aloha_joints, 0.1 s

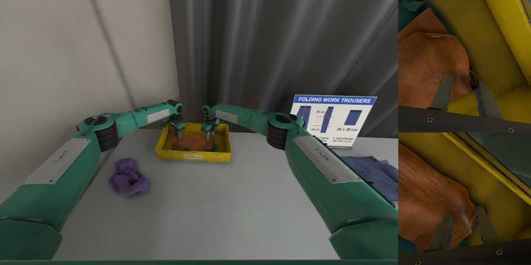R joints 83 7 -102 47 -87 75 -4, 758 -67 32, 0 0 -100, 69 -72 0, 34. L joints 82 14 -99 48 91 -77 -12, 771 136 35, 0 0 -100, 73 68 0, 34. Torso joints 632. Base. Head 0 42. Camera 141 0 630, 74 0 -67, 0 -100 0
[1.425, 0.238, -1.721, 0.839, 1.584, -1.337, -0.213, 0.31, 1.441, 0.125, -1.784, 0.815, -1.510, 1.317, -0.066, 0.31, 0.632, 0.000, 0.000, 0.000, -0.001, 0.733]

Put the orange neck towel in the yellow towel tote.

[1.422, 0.228, -1.716, 0.799, 1.586, -1.340, -0.244, 0.31, 1.439, 0.122, -1.781, 0.787, -1.507, 1.319, -0.092, 0.31, 0.632, 0.000, 0.000, 0.000, -0.002, 0.733]
